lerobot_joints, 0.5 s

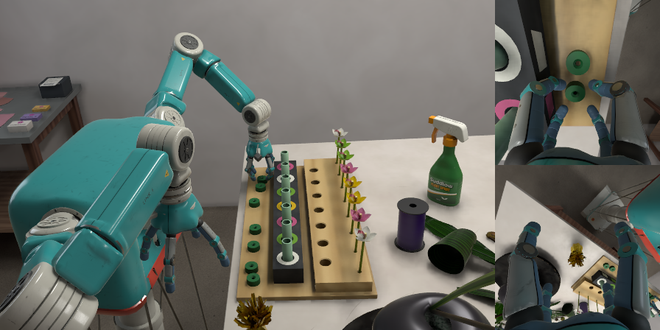R joints 95 81 -48 130 129 -105 -11, 270 -261 310, 0 0 -100, 0 100 0, 126, tips 0 -73 123, 72 0 123, 0 72 123, -72 0 123. L joints 39 117 -69 129 -85 54 -102, 249 499 43, 0 0 -100, -59 -81 0, 48, tips 0 31 123, 31 0 123, 0 -31 123, -31 0 123. Torso joints 608. Base. Camera 562 -931 869, -21 85 -47, 98 20 -7
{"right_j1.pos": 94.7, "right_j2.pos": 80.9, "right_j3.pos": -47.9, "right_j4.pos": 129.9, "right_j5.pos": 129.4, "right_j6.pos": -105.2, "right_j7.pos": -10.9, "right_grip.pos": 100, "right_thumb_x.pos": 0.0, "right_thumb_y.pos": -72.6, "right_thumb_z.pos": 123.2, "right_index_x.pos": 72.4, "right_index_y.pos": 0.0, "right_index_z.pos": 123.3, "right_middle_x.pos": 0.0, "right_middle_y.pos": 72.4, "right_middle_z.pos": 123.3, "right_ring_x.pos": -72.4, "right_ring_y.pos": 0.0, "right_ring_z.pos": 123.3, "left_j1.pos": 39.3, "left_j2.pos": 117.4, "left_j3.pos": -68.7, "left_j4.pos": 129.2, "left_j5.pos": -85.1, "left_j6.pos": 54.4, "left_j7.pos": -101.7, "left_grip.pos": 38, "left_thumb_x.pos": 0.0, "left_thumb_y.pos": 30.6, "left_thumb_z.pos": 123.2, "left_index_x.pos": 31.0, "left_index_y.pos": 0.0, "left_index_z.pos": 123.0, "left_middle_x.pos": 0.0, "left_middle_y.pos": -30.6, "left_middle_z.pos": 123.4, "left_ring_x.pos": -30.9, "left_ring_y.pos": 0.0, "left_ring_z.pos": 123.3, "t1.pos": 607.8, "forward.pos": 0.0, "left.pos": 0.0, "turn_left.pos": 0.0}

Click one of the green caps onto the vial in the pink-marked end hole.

{"right_j1.pos": 94.8, "right_j2.pos": 80.8, "right_j3.pos": -48.0, "right_j4.pos": 129.8, "right_j5.pos": 129.3, "right_j6.pos": -105.3, "right_j7.pos": -10.9, "right_grip.pos": 100, "right_thumb_x.pos": 0.0, "right_thumb_y.pos": -72.5, "right_thumb_z.pos": 123.2, "right_index_x.pos": 72.3, "right_index_y.pos": 0.0, "right_index_z.pos": 123.3, "right_middle_x.pos": 0.0, "right_middle_y.pos": 72.3, "right_middle_z.pos": 123.3, "right_ring_x.pos": -72.3, "right_ring_y.pos": 0.0, "right_ring_z.pos": 123.3, "left_j1.pos": 38.0, "left_j2.pos": 115.7, "left_j3.pos": -69.6, "left_j4.pos": 128.5, "left_j5.pos": -87.4, "left_j6.pos": 52.8, "left_j7.pos": -100.7, "left_grip.pos": 22, "left_thumb_x.pos": 0.0, "left_thumb_y.pos": 20.5, "left_thumb_z.pos": 123.2, "left_index_x.pos": 21.4, "left_index_y.pos": 0.0, "left_index_z.pos": 123.0, "left_middle_x.pos": 0.0, "left_middle_y.pos": -19.4, "left_middle_z.pos": 123.5, "left_ring_x.pos": -20.1, "left_ring_y.pos": 0.0, "left_ring_z.pos": 123.4, "t1.pos": 607.7, "forward.pos": 0.0, "left.pos": 0.0, "turn_left.pos": 0.0}
